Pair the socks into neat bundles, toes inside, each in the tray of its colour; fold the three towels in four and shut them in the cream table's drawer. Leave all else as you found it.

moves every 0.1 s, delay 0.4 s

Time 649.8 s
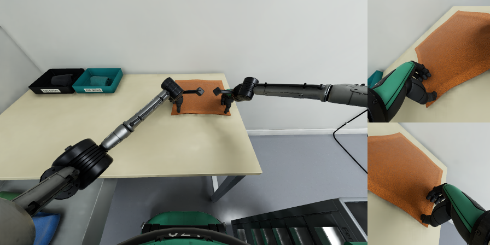C551 R553620374500600502500498600044t515518625i521577625m504577625r488577621l473579609e601536288 L494621374500600502500502400044t515482625i521423625m504423625r488423622l472421609e439582284 E500544

R501502478m500499501 L500502479t499502499
R500502478 L500502478
R500502477 L499501478t499503500
R500502478e509499490 L500501479
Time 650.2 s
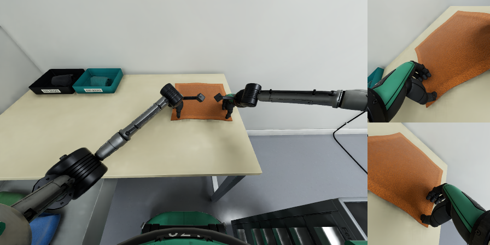C551 R553620366500600502500498600045t515517625i521577626m504577625r488577621l473579609e606536284 L494622365500600502500502400044t515483625i521423625m504423625r488423622l472421609e435586279 E500544

R500502479e507498492 L500501481500499500500
R500502482i501501500m499500500 L500502483
R500502486 L500502487t500502500
R501502490t500498499 L500502491t501502500
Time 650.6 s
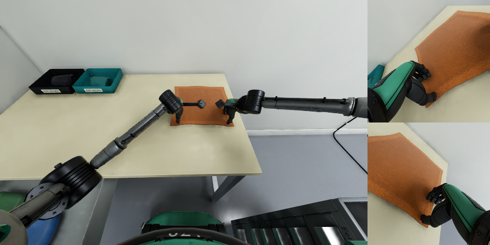C551 R553620357500600502500498600045t515517625i520576626m504577626r488577621l473579609e610536279 L494622357500600502500502400045t515483624i521423625m504423625r488423622l472421609e432589275 E500544

L500501495
R500502497
Rt500498500i500501499m500500499
hold
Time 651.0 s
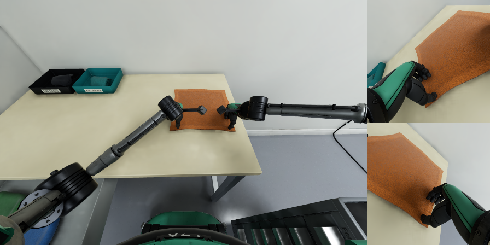C551 R553620351500600502500498600045t515517625i521576626m503577626r488577621l473579609e613535276 L494622350500600502501502400045t514483624i521423625m504423625r488423622l472421609e430591272 E500544

R501502499t500499501m501500500 Lt501502501
R501500500t500500501r500499500l500498500 L500499500e497498503
R501496500t500506500i500498500m500499500r500495500l500495500 L500496501
R500492502t501512498i500494500m500497499 L500492503
R500488505t501512498m500496499l500496500 L500487505
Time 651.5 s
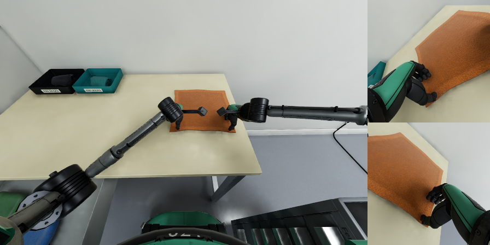C551 R553620349500600502500498600046t515516624i521577625m503577625r488577621l473579609e614536275 L494622349500600502501502400045t515483624i521423625m504423625r488423622l472421609e429591271 E500544

R501487509t500496501i500502501m500501501r500504500l500504500 L500486509500501500500t500499499
R502489514500501500500i500504501m500502501 L501488515
R502491520 L501491521500501500500
R503494524500501500500m500501500e490494512 L501494525t499499500
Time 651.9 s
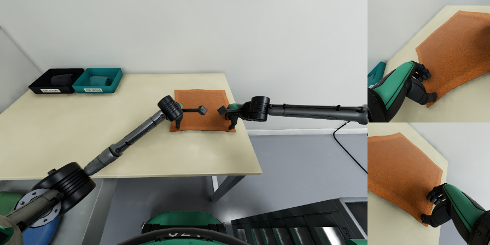C551 R553619349500600502500498600040t515521624i521575625m504576625r488573621l473575609e614535275 L494620349500600502501502400047t516485625i521423625m504423625r488423622l472421609e429590272 E500544

R503496526 L500496527500501500500
R503498525 L500498526
R503500524 L500500524
R502503522 L501503523
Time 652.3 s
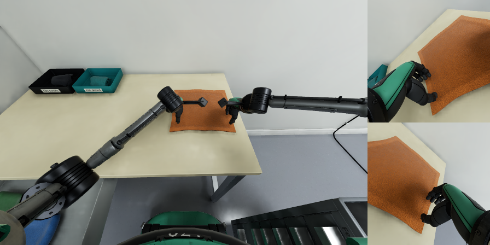C551 R553614355500600502501498600043t515518625i521576625m504576625r488577621l473579609e613534277 L494615355500600501500501400046t516484624i521423625m504423625r488423622l472421609e431588276 E500544

R502505521 L500505523
R502506519 L500506520
R501506516 L500506516
R501505512 L500505511
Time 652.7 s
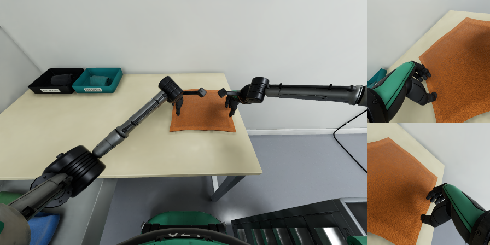C551 R554613364500600502501498600044t515517625i521576625m504577625r488577621l473579609e608532281 L494614365500600501499501400045t515483624i521423625m504423625r488423622l472421609e435584281 E500544

R500503507 L500503507
L500501503
hold
hold
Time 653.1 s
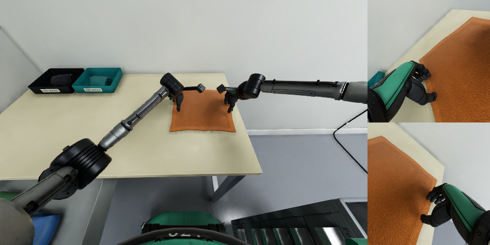C551 R555615372500600501501499600044t515517625i521576625m504577625r488577621l473579609e604534285 L494617373500600501499501400045t515483624i521423625m504423625r488423622l472421609e439581284 E500544

hold
hold
hold
hold
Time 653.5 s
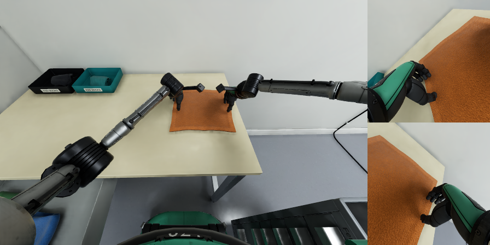C551 R555616374500600502501498600045t515517625i521576625m504577625r488577621l473579609e603535286 L494618375500600502499502400045t515483624i521423625m504423625r488423622l472421609e440580285 E500544

hold
R500504500 L499504500
R500508500 L499508500
R500510500 L499510499
R500509500 L500509500
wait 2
L500502500
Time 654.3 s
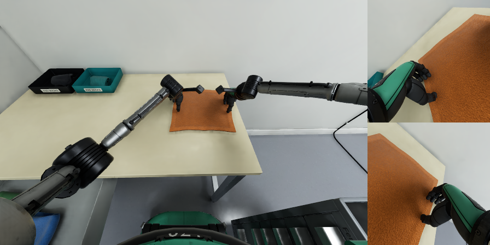C551 R555618374500600502501498600045t515517625i521576625m504577625r488577621l473579609e603535286 L494620375500600501499501400045t515483624i521423625m504423625r488423622l472421609e440581285 E500544

hold
Rt500499499 L500502500
Rt500506500i500495500m500495500r500495500l500495500 Lt500495500i500504500m500505500r500505500l500504500
hold
Rt500505500i500495500m500495500r500495500l500495500 L500502500i500504500r500505500l500504500
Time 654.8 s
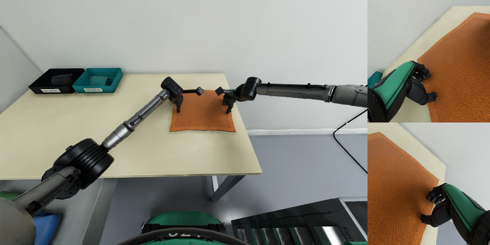C551 R555620375500600502501498600045t515517625i521576625m504577625r488577621l473579609e602537287 L494621375500600502499502400045t515483624i521423625m504423625r488423622l472421609e440581285 E500544

Rt500505500i500495500m500495500r500495500l500495500 Lt501496500i500504500m500505500r500505500l500505500
R501503500t500505500i500495500m500495500r500495500l500495500 Lt501496500i500504500m500505500r500505500
Ri500494500m500495500r500495500l500495500 Lt501496500i500504500r500505500l500505500
Rt500505500i500494500m500495500r500495500l500495500 Lt501496500i500504500m500505500r500505500l500505500
Rt500506500i500494500m500495500r500495500l500495500 Lt500495500i500504500m500505500r500505500l500505500
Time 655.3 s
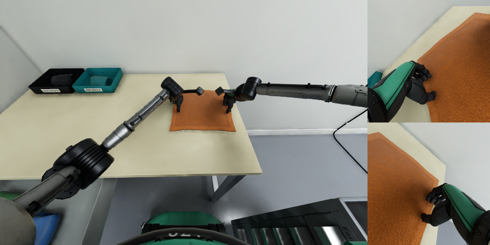C551 R555620375500600502501498600037t515521625i521572625m504572625r488572621l473574609e602537287 L494621375500600502499502400038t514480624i521427625m504428625r488427622l472425609e440581285 E500544

Ri500494500m500495500r500495500l500495500 Li500504500m500505500r500505500l500506500
Rt500506500i500494500m500495500r500495500l500495500 Lt500495500i500504500m500505500r500505500l500506500
Rt500506500i500494500m500495500r500495500l500495500 Lt500495500i500504500m500505500r500505500l501506500
Rt500506500i500493500m500495500r500495500l500495500 Lt500495500i500504500m500505500r500505500l501506500
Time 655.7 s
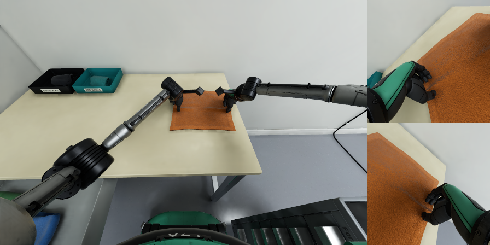C551 R555620375500600502501498600027t515524625i521566626m504567625r488566621l473569609e602537287 L494621375500600502499502400030t515477624i521431625m504433625r488433622l472431609e440581285 E500544

Rt500506500i500493500m500495500r500495500l500495500 Lt500495500i500504500m500505500r500505500l500506500
Rt500507499i500492499m500495500r500495500l500495500 Lt500495500i500504500m500505500r500505500l500506500
Rt500508499i500491498m500494499r500495500l500495500 Lt500494500i500505500m500505500r500505500l500506500
Rt500504499i500491498m500494500r500495500l500495500 Lt500494500i500505500m500506500r500506500l500506500
